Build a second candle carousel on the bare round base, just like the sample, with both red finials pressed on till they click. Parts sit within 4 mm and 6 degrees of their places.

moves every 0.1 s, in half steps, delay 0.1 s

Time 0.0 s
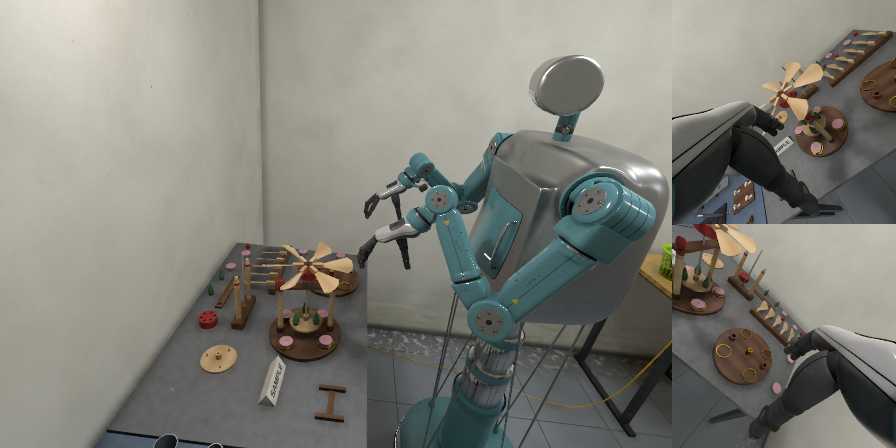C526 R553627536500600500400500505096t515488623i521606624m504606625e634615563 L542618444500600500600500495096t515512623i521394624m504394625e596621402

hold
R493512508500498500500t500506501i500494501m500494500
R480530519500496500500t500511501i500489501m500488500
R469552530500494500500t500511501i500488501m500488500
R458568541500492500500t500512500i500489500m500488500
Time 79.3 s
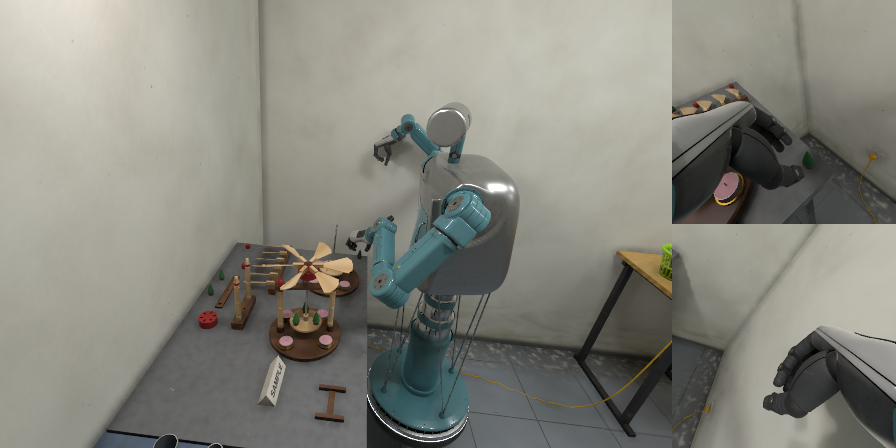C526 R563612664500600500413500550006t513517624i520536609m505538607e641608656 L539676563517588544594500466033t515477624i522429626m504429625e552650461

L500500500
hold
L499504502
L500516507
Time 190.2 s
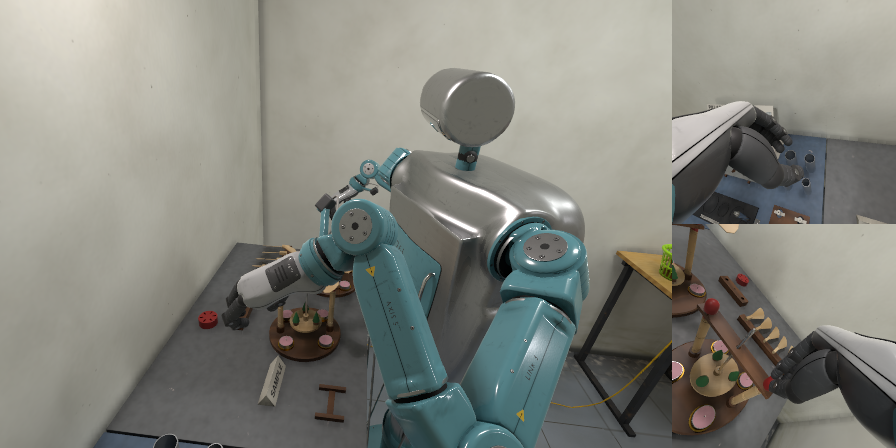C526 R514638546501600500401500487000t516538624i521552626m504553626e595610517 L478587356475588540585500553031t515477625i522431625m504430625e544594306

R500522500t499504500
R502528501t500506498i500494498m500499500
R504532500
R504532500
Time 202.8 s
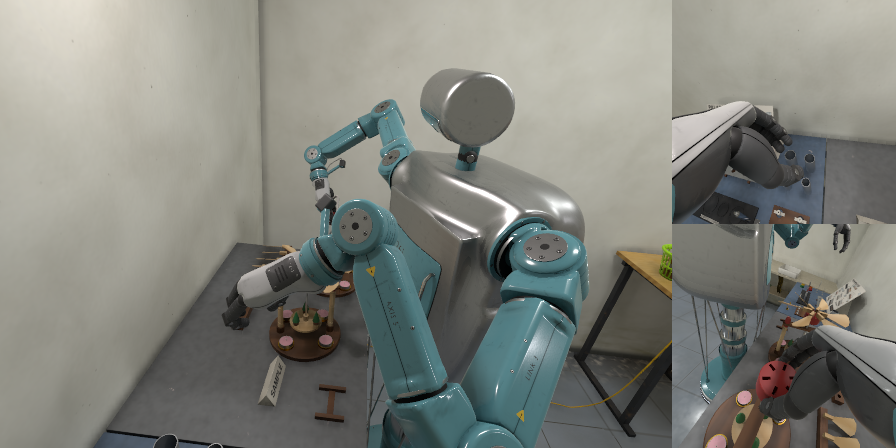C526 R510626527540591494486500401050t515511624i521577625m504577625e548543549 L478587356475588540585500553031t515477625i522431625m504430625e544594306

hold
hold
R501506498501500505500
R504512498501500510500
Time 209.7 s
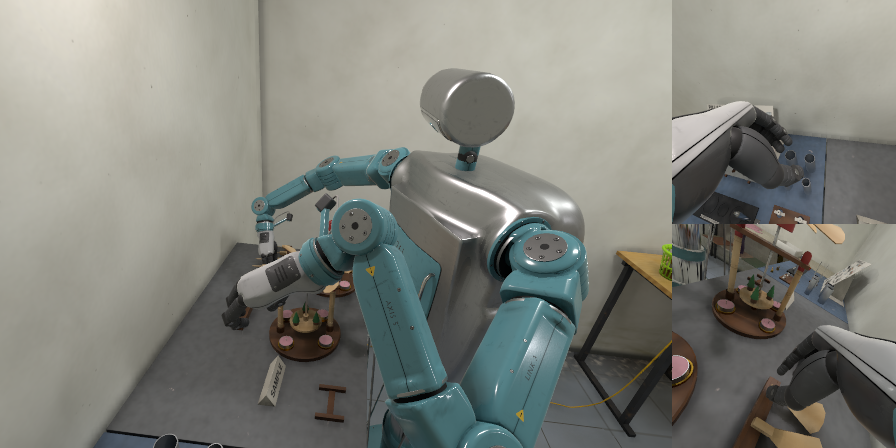C526 R459673508526597498492500400011t515528624i515564626m506544575e505588533 L478587356475588540585500553031t515477625i522431625m504430625e544594306

R477528492501500503500
R487514495
R497504498
hold
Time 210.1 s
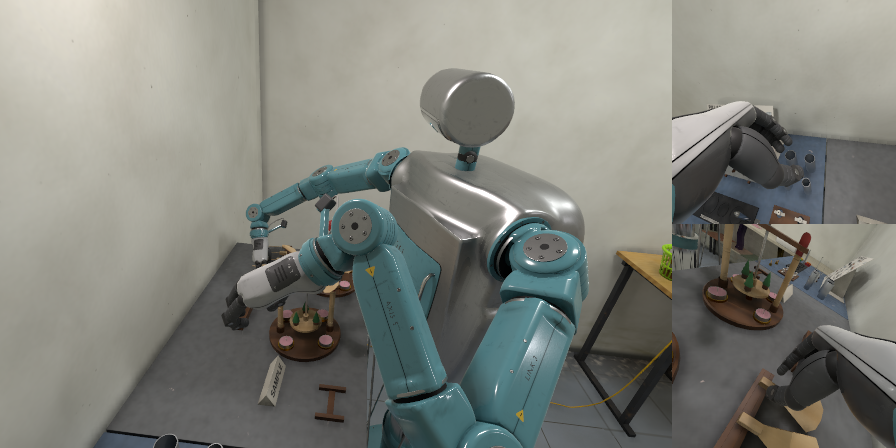C526 R455678507524597498492500400011t515528624i515564626m506544575e500594526 L478587355475588540585500553031t515477625i522431625m504430625e544594306

hold
hold
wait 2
Re508514498
Re513522498
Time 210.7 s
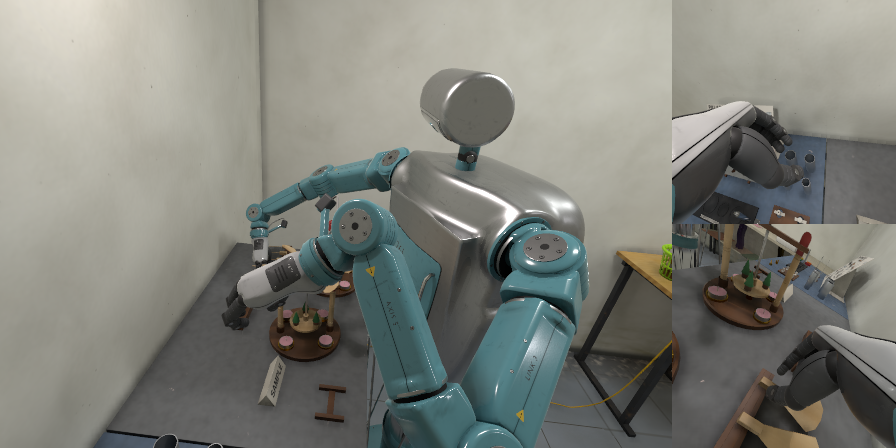C526 R455678507524597498492500400011t515528624i515564626m506544575e500594526 L478587356475588540585500553031t515477625i522431625m504430625e544594306

R500502500e513522498
Re509520496
Re510520494
Re510522494
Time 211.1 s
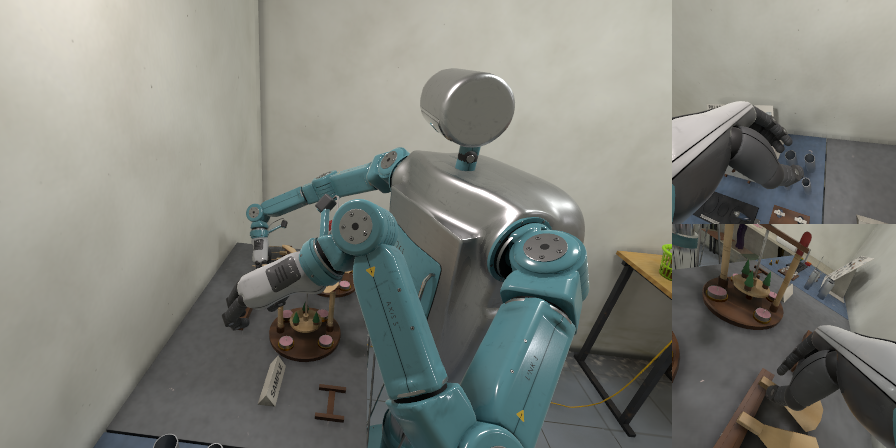C526 R455678507524597498492500400011t515528624i515564626m506544575e503599525 L478587355475588540585500553031t515477625i522431625m504430625e544594306

R500500500e509522492
Re509522492
Re509522489
Re508522486
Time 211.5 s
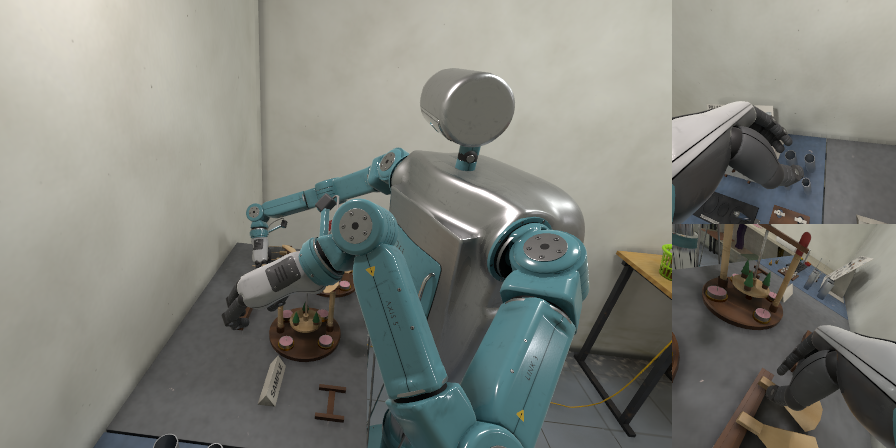C526 R455678507524597498492500400011t515528624i515564626m506544575e505603524 L478587355475588540585500553031t515477625i522431625m504430625e544594306

Re506522485
Re506522485
Re505520484
hold
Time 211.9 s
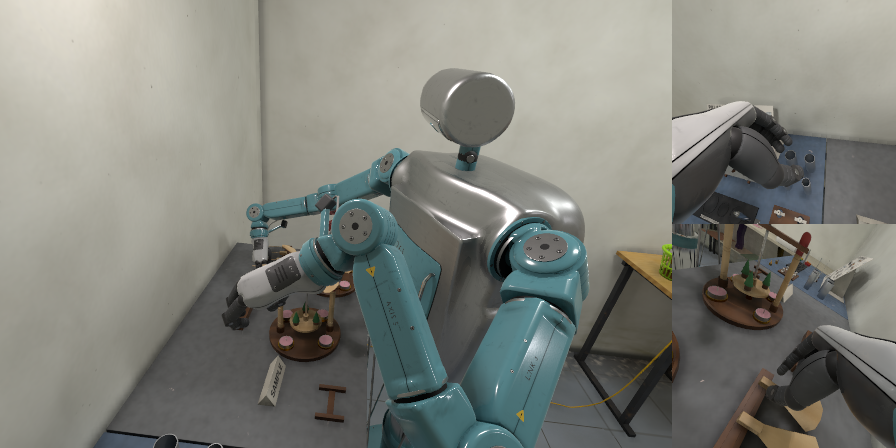C526 R455678507524597498492500400011t515528624i515564626m506544575e506608521 L478587356475588540585500553031t515477625i522431625m504430625e544594306

hold
hold
R499512502
R499522502
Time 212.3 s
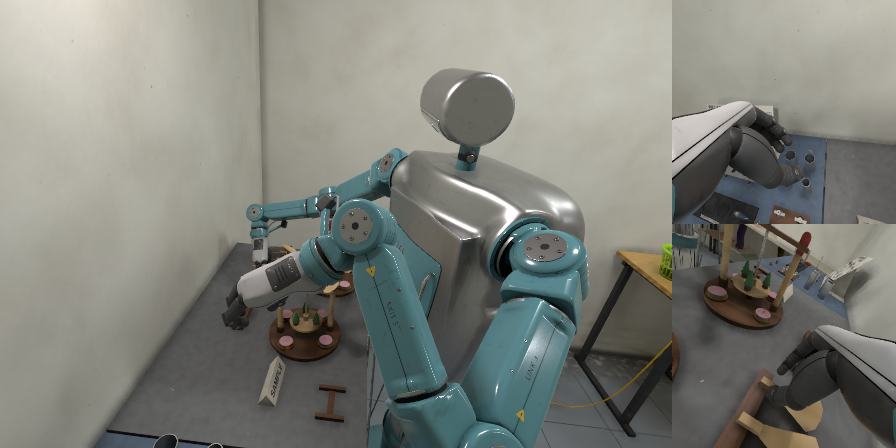C526 R455678507524597498492500400011t515528624i515564626m506544575e506610519 L478587356475588540585500553031t515477625i522431625m504430625e544594306

R500528500
R500526500
R500514500
hold
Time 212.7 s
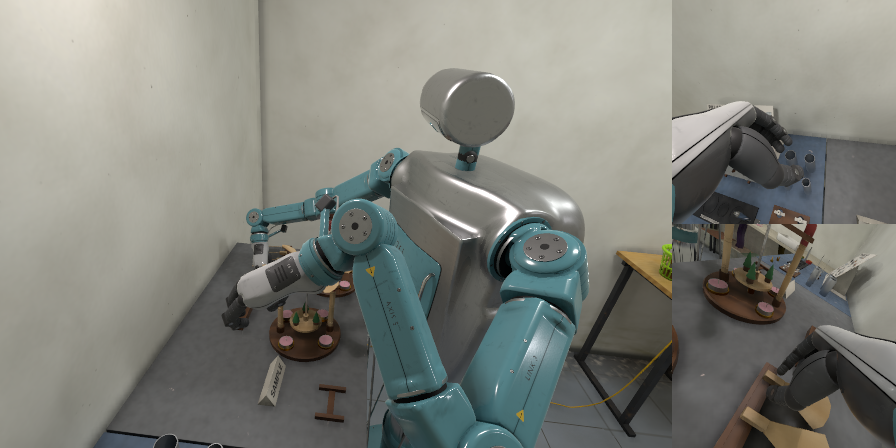C526 R455683507524597498492500400011t515528624i515564626m506544575e503610516 L478587355475588540585500553031t515477625i522431625m504430625e544594306

hold
R500502500
hold
Rt500505500i501494500
hold
Rt500505500i501494500
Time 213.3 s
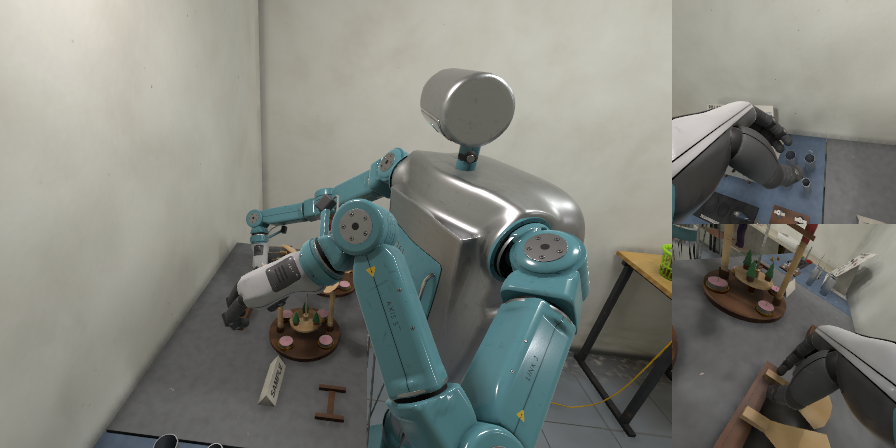C526 R455684507524597498492500400007t515531624i516562626m506544574e503610516 L478587355475588540585500553031t515477625i522431625m504430625e544594306

Rt499504500i500493499
Rt499504500i500493499
Rt500504500i500496500
Rt501503499i501496499m500500499
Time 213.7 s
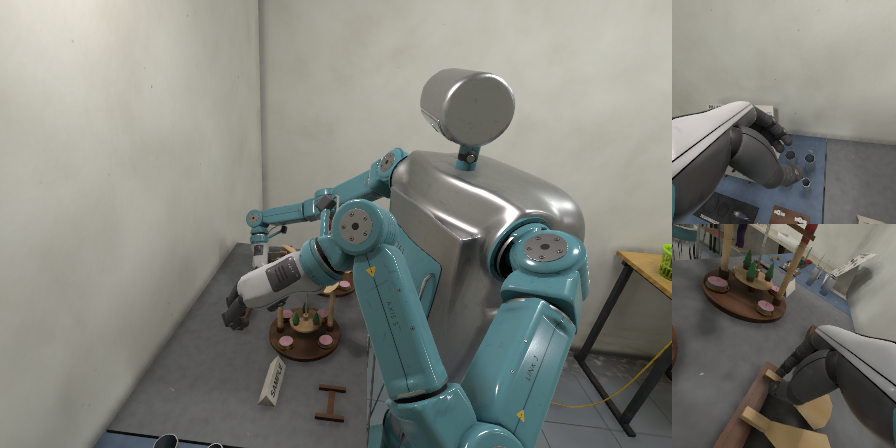C526 R455684507524597498492500400001t515535625i516557626m506544574e503610516 L478587355475588540585500553031t515477625i522431625m504430625e544594306

Rt501507498i501493497m500500497
Rt501509497i502490496
Rm500500497
R502492501t501510497i502489497m500500497
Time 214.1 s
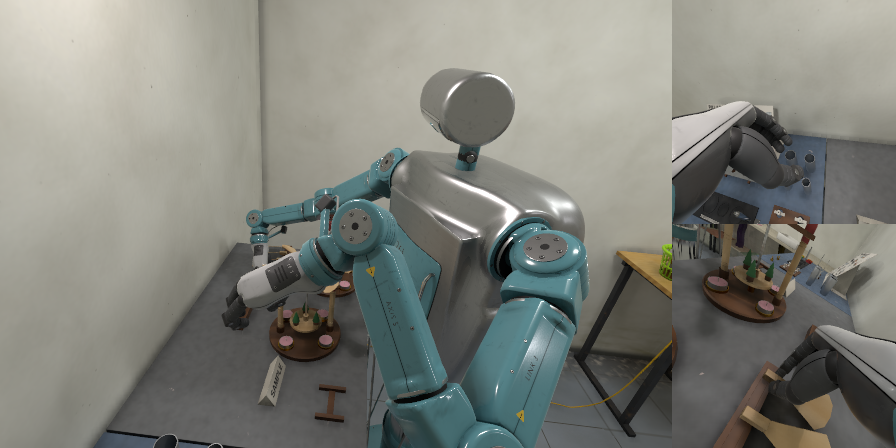C526 R455684507524597498492500400000t515536624i516556626m506544571e503610516 L478587355475588540585500553031t515477625i522431625m504430625e544594306

R502474501m500500497
R502464501500504504500m500500497
R503462502501510514500
R510458506502520520500m500500497
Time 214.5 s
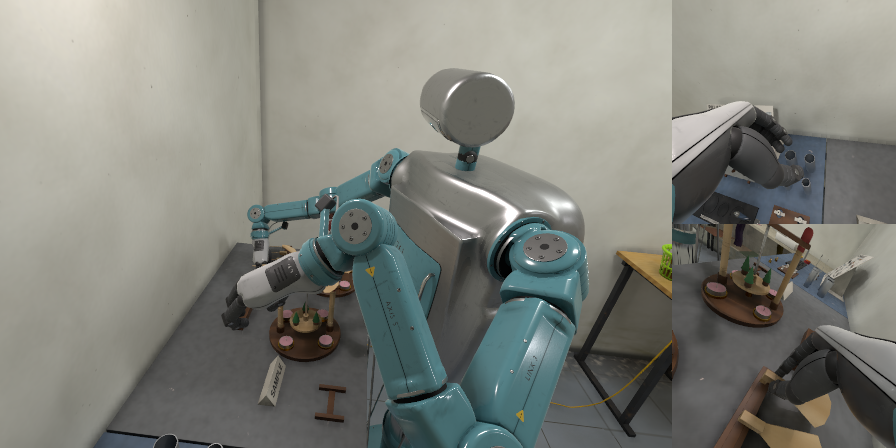C526 R455677507520598498488500401000t515536624i517556626m506544568e511611523 L478587355475588540585500553031t515477625i522431625m504430625e544594306

R522446510503530523500
R535434515502540520500i501489496m500500497e615478573
R547424522503546511500e616468562
R556422527502548501500m500501498e608468546
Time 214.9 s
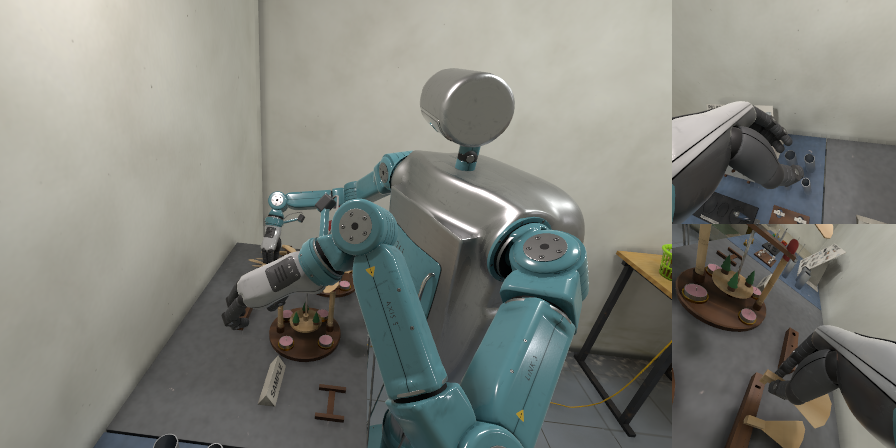C526 R460666510507600498466500406000t515535624i516555626m507544565e528608535 L478587356475588540585500553031t515477625i522431625m504430625e544594306

R560426532500548493500
R562432536498548487500
R563432539496548486500
R561428538493550489500
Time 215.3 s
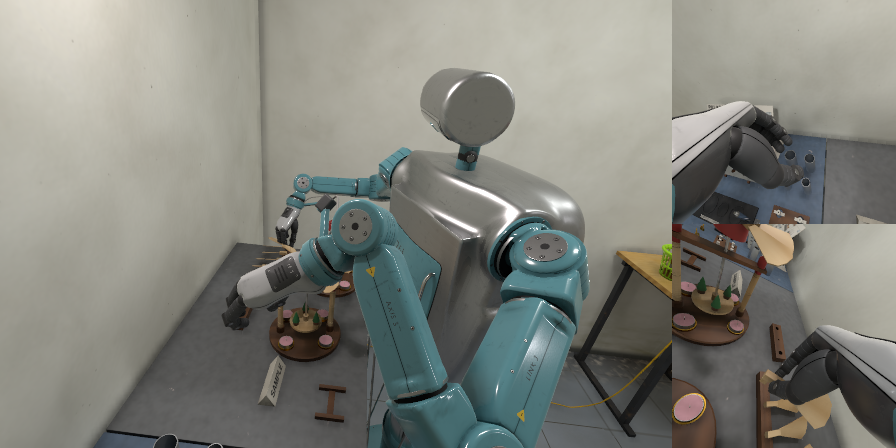C526 R472650517510599496435503424000t515535624i516555626m507545563e549602542 L478587355475588540585500553031t515477625i522431625m504430625e544594306

R560426537493550492500
R557424537492548493500
R555424536493546496500
R560428537494548499500
